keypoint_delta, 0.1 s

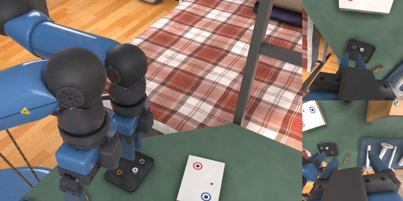R -92 474 325, 0 100 0, -37 0 -93, 94. L -44 567 482, 0 100 0, -38 0 -92, 24. Camera 1313, 0 66 75, 100 0 0

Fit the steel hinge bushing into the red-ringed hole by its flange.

R500500500 L516500493501501507500501492
